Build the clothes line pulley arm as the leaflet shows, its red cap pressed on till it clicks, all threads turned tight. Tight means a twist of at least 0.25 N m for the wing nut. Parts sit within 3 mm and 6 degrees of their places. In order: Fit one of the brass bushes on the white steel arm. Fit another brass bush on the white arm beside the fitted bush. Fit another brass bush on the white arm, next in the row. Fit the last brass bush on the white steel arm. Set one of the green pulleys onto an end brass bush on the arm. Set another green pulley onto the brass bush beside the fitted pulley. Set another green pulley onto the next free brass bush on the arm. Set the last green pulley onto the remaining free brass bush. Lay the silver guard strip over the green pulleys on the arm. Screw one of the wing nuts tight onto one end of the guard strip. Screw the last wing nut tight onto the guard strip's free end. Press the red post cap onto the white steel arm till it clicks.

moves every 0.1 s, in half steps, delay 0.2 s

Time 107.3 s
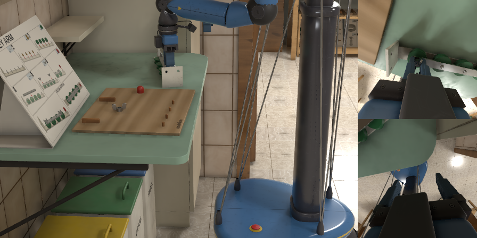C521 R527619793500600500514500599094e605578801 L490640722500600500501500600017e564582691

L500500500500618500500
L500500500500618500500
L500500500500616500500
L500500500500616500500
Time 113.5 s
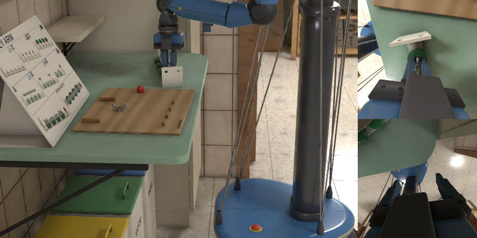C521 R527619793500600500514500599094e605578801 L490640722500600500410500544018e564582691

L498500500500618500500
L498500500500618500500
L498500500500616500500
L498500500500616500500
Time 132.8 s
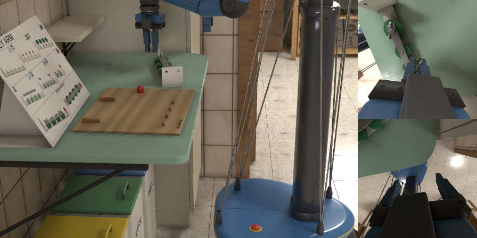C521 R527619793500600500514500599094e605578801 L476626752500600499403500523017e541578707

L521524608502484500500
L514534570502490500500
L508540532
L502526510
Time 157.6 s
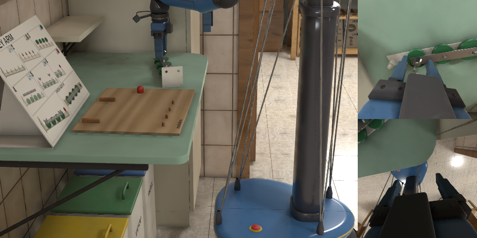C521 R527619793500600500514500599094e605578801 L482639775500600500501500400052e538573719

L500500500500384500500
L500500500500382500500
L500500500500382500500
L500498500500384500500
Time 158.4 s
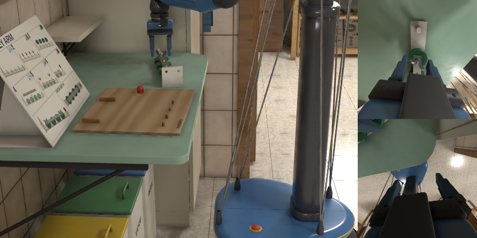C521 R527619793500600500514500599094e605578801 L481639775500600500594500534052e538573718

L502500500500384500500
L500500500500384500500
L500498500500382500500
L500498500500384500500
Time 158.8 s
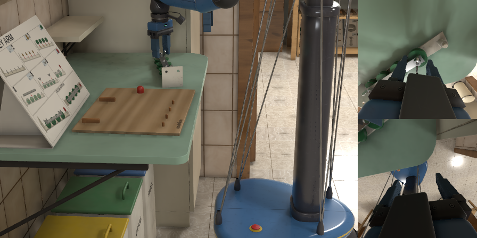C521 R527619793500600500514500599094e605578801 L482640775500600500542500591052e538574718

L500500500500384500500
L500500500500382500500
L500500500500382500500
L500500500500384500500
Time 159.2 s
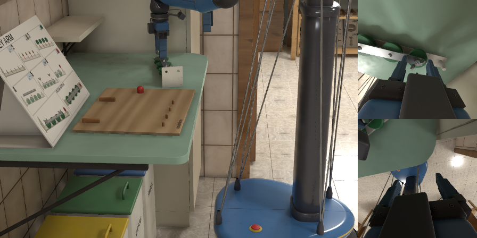C521 R527619793500600500514500599094e605578801 L482639775500600500455500589052e538573719

L500498500500382500500
L500498500500382500500
L500500500500384500500
L500500500500384500500
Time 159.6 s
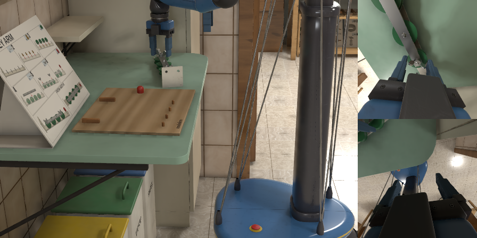C521 R527619793500600500514500599094e605578801 L481639775500600500402500520052e537573719

L500500500500392502460
L500500500500432502460
L502500500500478500460
hold
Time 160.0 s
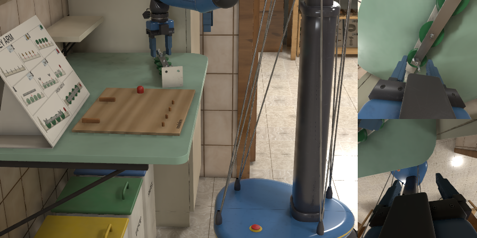C521 R527619793500600500514500599094e605578801 L481640775500600500414500450052e538573719

L500498500500500500460
hold
hold
hold
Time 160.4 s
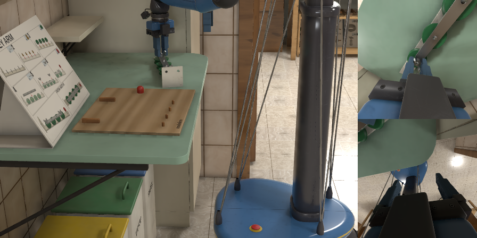C521 R527619793500600500514500599094e605578801 L482639775500600500414500448017e538573719

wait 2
L500500500500548500500
L500500500500596500500
L500500500500610500500
L500500500500610500500
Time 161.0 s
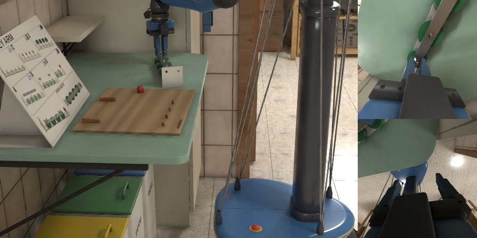C521 R527619793500600500514500599094e605578801 L482639775500600500400500492017e538573719

L500500500500612500500
L500500500500612500500
L500500500500612500500
L500500500500612500500
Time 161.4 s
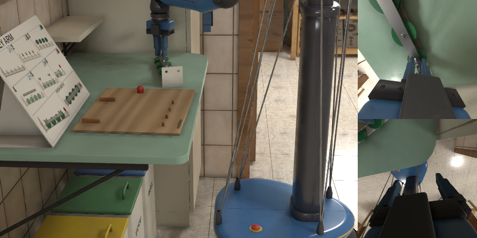C521 R527619793500600500514500599094e605578801 L482639775500600500422500562017e538574718

L500500500500612500500
L500500500500606500500
L500500500500580500500
L500500500500552500500
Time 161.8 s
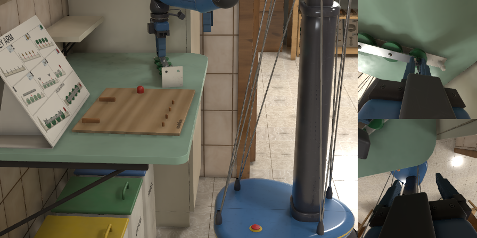C521 R527619793500600500514500599094e605578801 L482639775500600500494500600017e538574718

L500500500500538500500
L500500500500536500500
L500500500500538500500
L500500500500542500500
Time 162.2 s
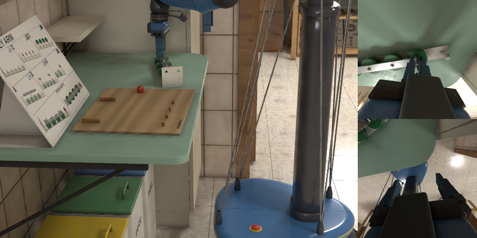C521 R527619793500600500514500599094e605578801 L482639775500600500529500596017e538573718

L500500498500568500500
L500500498500596500500
L500500500500608500500
L500500500500612500500
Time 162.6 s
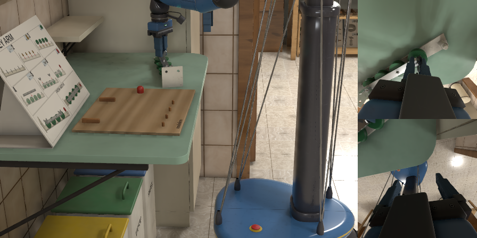C521 R527619793500600500514500599094e605578801 L482640775500600500573500568017e538574718

L500500500500612500500
L500500500500612500500
L500500498500612500500
L500500498500606500500
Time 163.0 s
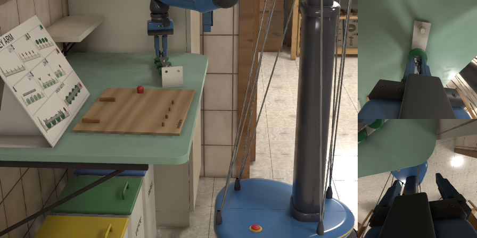C521 R527619793500600500514500599094e605578801 L482640775500600500598500479017e538573719

L500500498500584500500
L500500500500562500500
L500500500500550500500
L500500500500548500500
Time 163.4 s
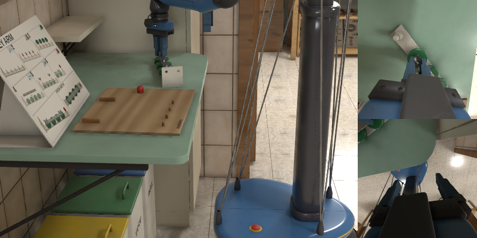C521 R527619793500600500514500599094e605578801 L482640775500600500573500431017e537573719

L500500498500550500500
L500500498500548500500
L500500498500534500500
L500500500500522500500
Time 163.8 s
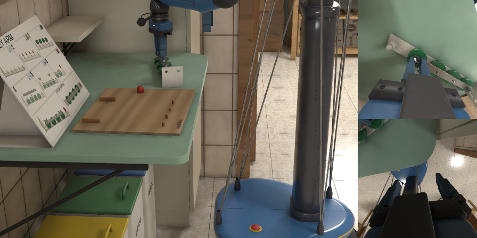C521 R527619793500600500514500599094e605578801 L482640775500600500543500410017e538573719

L500500500500520500500
L500500500500494500500
hold
hold
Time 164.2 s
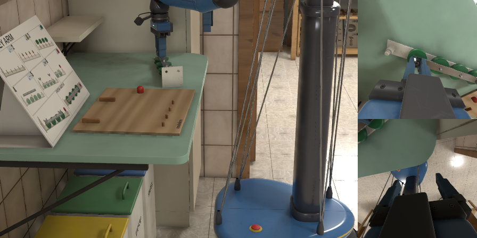C521 R527619793500600500514500599094e605578801 L482640775500600500536500407017e537573719

hold
hold
L500500498500508500500
L500500498500514500500
L500500500500518500500
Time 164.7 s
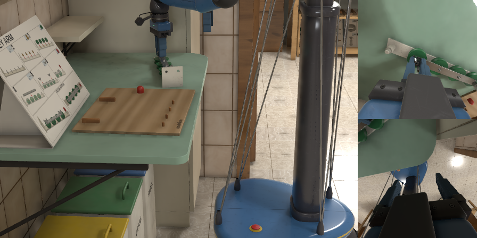C521 R527619793500600500514500599094e605578801 L481640775500600500536500407017e537573719

L500500500500520500500
L500500500500520500500
L500500500500520500500
L500500500500498500500
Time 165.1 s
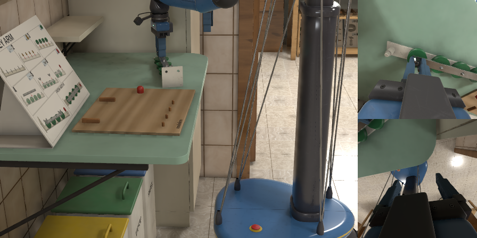C521 R527619793500600500514500599094e605578801 L481640775500600500525500403017e538573719

hold
hold
hold
hold
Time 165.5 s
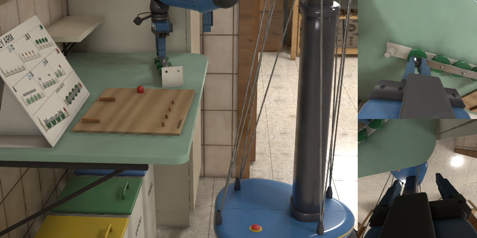C521 R527619793500600500514500599094e605578801 L481640775500600500525500403017e538573719

L500500500500498500535
hold
hold
hold
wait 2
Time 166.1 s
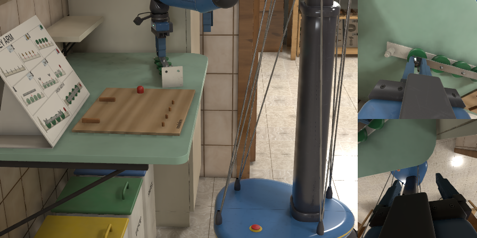C521 R527619793500600500514500599094e605578801 L481640775500600500526500403034e538573719

hold
hold
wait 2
L500476498
L500454490500496500500
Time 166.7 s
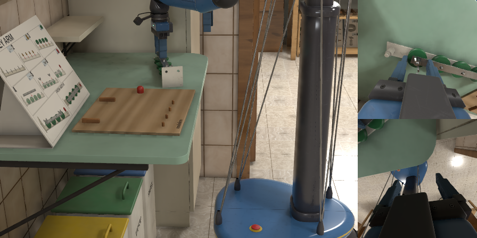C521 R527619793500600500514500599094e605578801 L481640775500600500526500403052e537573719

L494444460500476500500
L488446428500452500500
L485468406500430500500
L485490398500414498497
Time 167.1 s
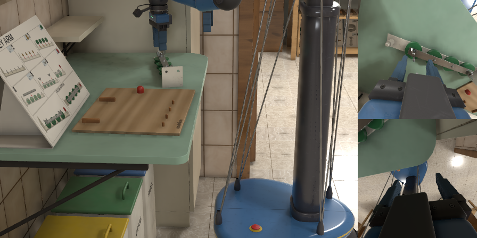C521 R527619793500600500514500599094e605578801 L480628767500600500543500410052e540576713

L487500402500408498500
L487500410498408500500
L486500418498408500500
L486500422498408500500
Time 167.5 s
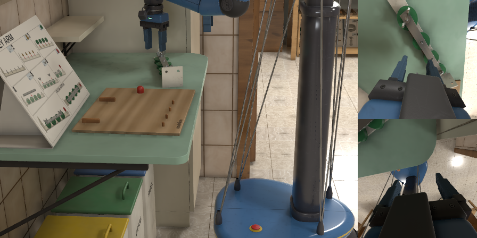C521 R527619793500600500514500599094e605578801 L477627745500600501591500458052e544579703

L488500422498408500494
L488500422500408500491
L488500422500408500500
L486500422498408500500
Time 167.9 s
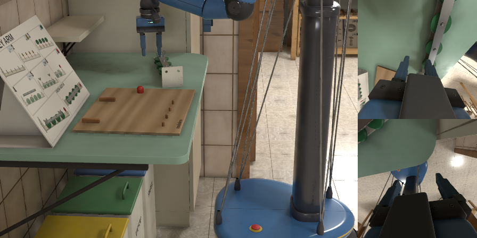C521 R527619793500600500514500599094e605578801 L474627725500600501593500536040e547580698

L486500420498408500500
L488500418500408500500
L486500412500408500500
L485504406498408498497
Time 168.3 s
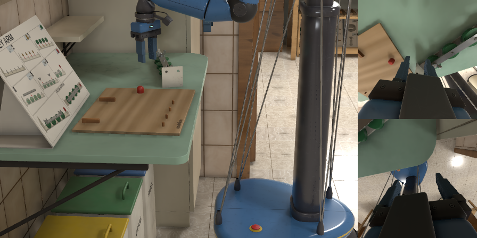C521 R527619793500600500514500599094e605578801 L471627710500600501554500584040e549581694

L485520406498414498500
L488538416500428500500
L492546446500454502500
L496542478498482502500
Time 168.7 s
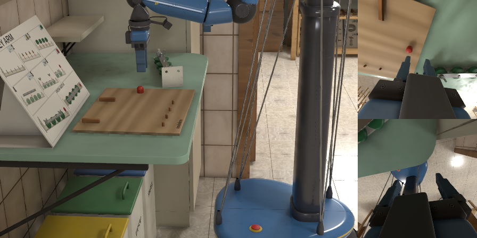C521 R527619793500600500514500599094e605578801 L468632689501600501493499600037e547581690

L500526496498496500500
hold
hold
hold
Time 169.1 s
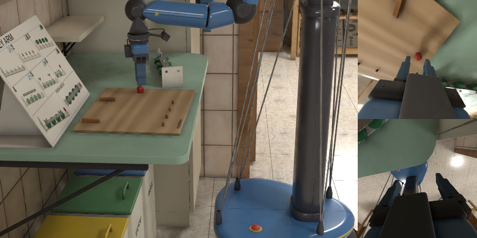C521 R527619793500600500514500599094e605578801 L467638686500600500484500599037e547580690

hold
L496514502
L492530504
L494536502
L498532500
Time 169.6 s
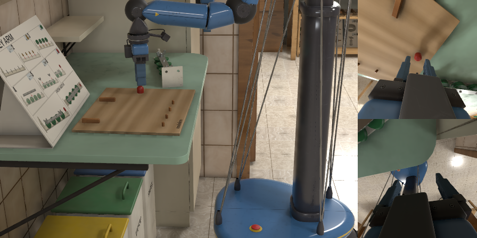C521 R527619793500600500514500599094e605578801 L467641687500600500484500599037e546580690

L500518500
hold
L500500500
L500500500500500502475
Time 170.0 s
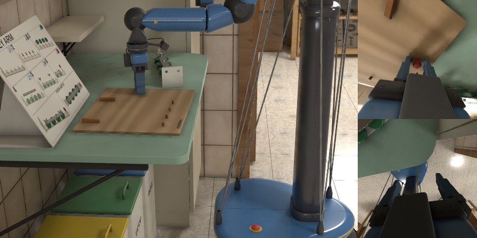C521 R527619793500600500514500599094e605578801 L466646687500600500484500599037e546580690

hold
hold
hold
hold
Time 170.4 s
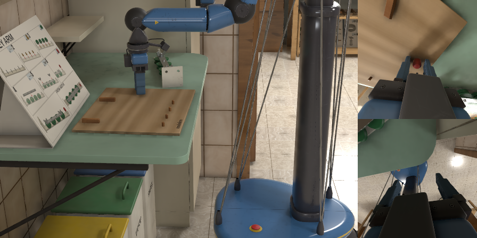C521 R527619793500600500514500599094e605578801 L466646687499600500484500599037e546580690

hold
hold
hold
L500474500
L500446504
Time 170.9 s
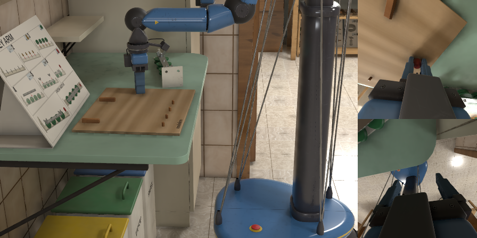C521 R527619793500600500514500599094e605578801 L466646687499600500484500599021e546580690

L502422520
L506412542
L510438582
L513474616500500498500
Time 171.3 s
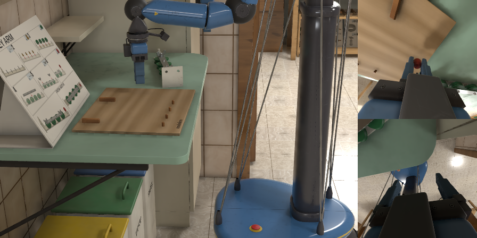C521 R527619793500600500514500599094e605578801 L466632690499600500484500599021e547580691

L515494632
L513500634
L513500632
L515500632
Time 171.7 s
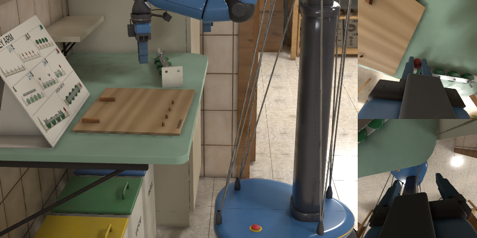C521 R527619793500600500514500599094e605578801 L470627719500600499484501599021e546580697

L515500634
L515500634
L513500634
L513502634
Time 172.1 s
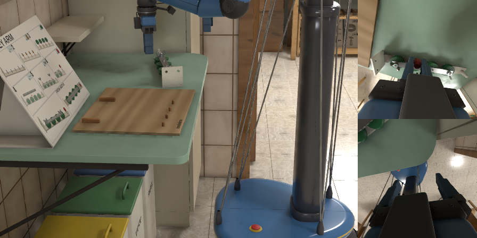C521 R527619793500600500514500599094e605578801 L473626744500600499484501599021e540577706

L513500634
L515502632
L513514626
L511526610
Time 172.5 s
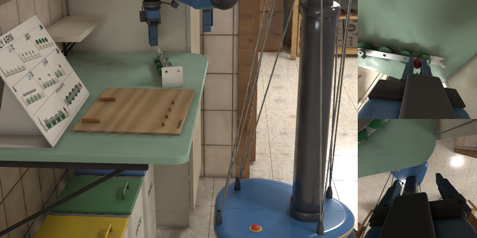C521 R527619793500600500514500599094e605578801 L476627774500600499484500599021e534571722

L508538572
L504542532
L502528508
hold
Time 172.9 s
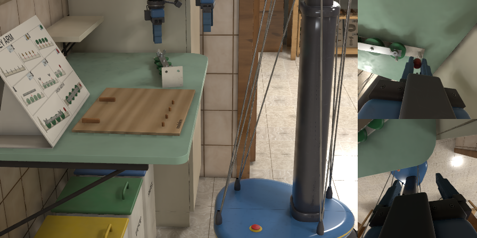C521 R527619793500600500514500599094e605578801 L478634794500600499484501599021e529563733

hold
hold
hold
hold
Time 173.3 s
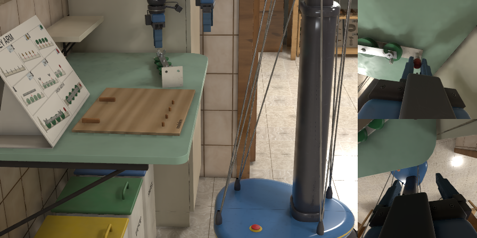C521 R527619793500600500514500599094e605578801 L478635794500600500484500599021e529563734

hold
L498502500
hold
hold
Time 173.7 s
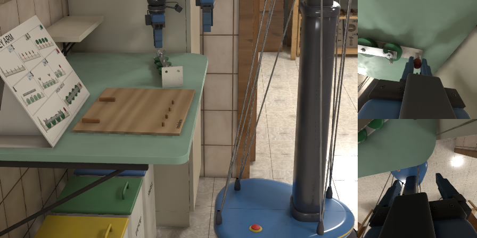C521 R527619793500600500514500599094e605578801 L478636794500600500484500599021e529563734

hold
L502504500
L504508498
L502510498
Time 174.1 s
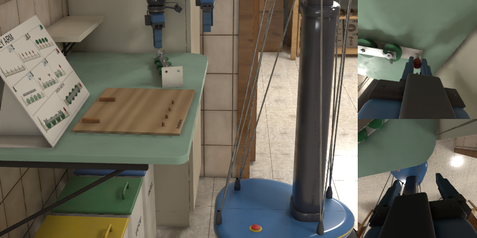C521 R527619793500600500514500599094e605578801 L478636794500600500484500599021e529563734

L502514498
L500516500
L500516500
L500516500
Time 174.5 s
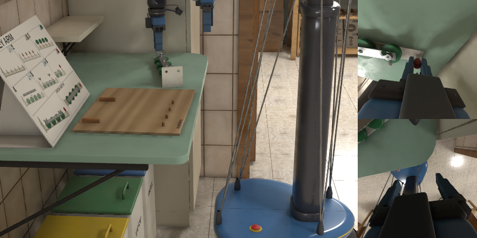C521 R527619793500600500514500599094e605578801 L478639794500600500484500599021e529562734

L502520500
hold
hold
hold
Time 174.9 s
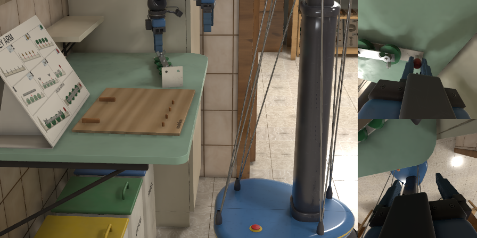C521 R528619793500600500514500599094e605577801 L478640794499600500484499599021e528562735

L502508498
L502498498
L502496500
hold
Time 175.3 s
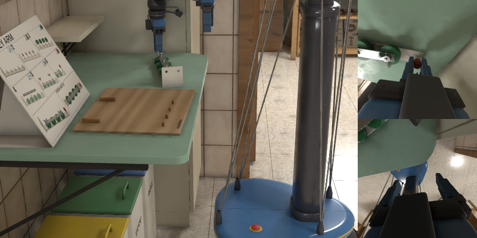C521 R527619793500600500514500599094e605578801 L478640794500600500484500599021e529563734

hold
L500496500500500500513
hold
hold
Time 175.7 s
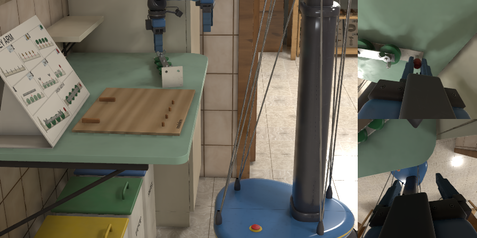C521 R527619793500600500514500599094e605578801 L479640794500600500484500599021e529563734

hold
hold
hold
hold
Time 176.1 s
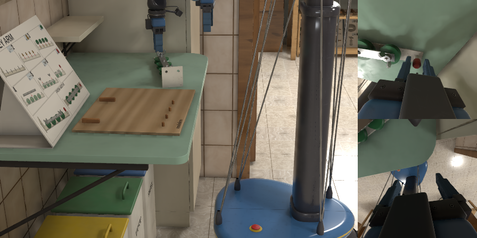C521 R527619793500600500514500599094e605578801 L478640794500600500484500599034e529562734

hold
L502482500
L502460500
L500444500
L500434500
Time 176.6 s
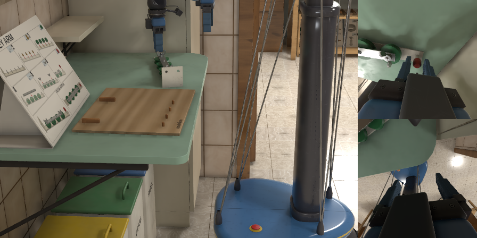C521 R527619793500600500514500599094e605578801 L478637794500600500484500599034e530563733

L500442500
L500458500
L500478500
hold
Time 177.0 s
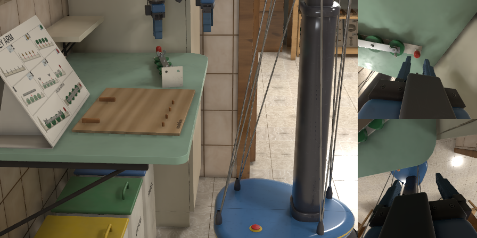C521 R527619793500600500514500599094e605578801 L478624794500600500484500599034e530564732

hold
hold
hold
hold
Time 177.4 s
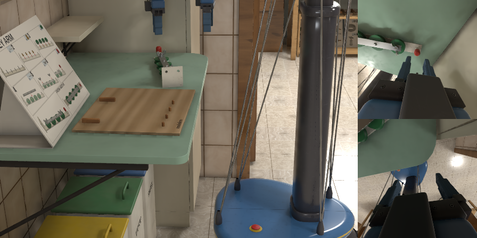C521 R527619793500600500514500599094e605578801 L478622794500600500484500599034e530564733

hold
hold
hold
hold
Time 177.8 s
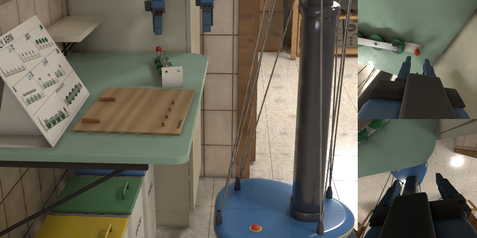C521 R527619793500600500514500599094e605578801 L478622794500600500484500599034e530564733

hold
hold
hold
hold
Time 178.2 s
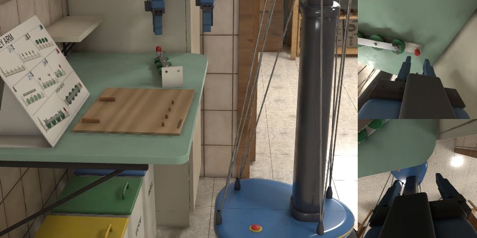C521 R527619793500600500514500599094e605578801 L478622794500600500484500599034e530564733

done
